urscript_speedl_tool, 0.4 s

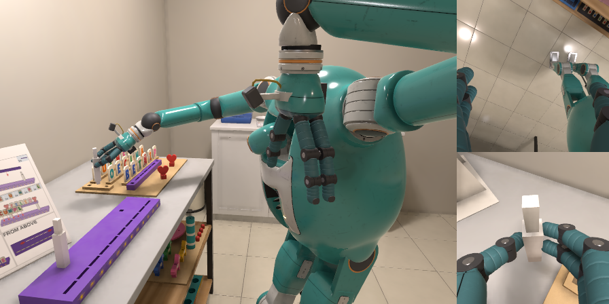R -456 348 1080, -75 55 -38, -45 0 89, 15, tips 0 -16 145, 12 16 146, -12 16 146. L 98 163 458, 0 100 0, -31 0 95, 126, tips 0 75 145, 12 -74 147, -12 -74 147. Base. Camera 488, 0 27 96, 100 0 0

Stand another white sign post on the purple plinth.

speedl(in_tool([-0.006, -0.133, -0.029, 0.59, 0.00, -0.39]), a=5) # right
rq_move(253) # right
set_thumb([0.000, 0.000, 0.000]) # right
set_index([0.000, 0.000, 0.000]) # right
set_middle([0.000, 0.000, 0.000]) # right
speedl(in_tool([0.000, 0.000, 0.000, 0.00, 0.00, 0.00]), a=5) # left
rq_move(0) # left
set_thumb([0.000, 0.000, 0.000]) # left
set_index([0.000, 0.000, 0.000]) # left
set_middle([0.000, 0.000, 0.000]) # left
set_base([0.000, 0.000, 0.000])
